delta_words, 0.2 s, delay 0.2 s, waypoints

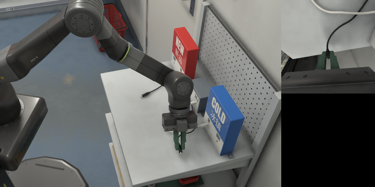R 136 927 649, 6 91 -41, 99 0 13, 10. Base. Camera 1790, 0 72 70, 100 0 0

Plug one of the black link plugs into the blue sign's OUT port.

R right 10 away 3 ccw 15 close 10 B500500500
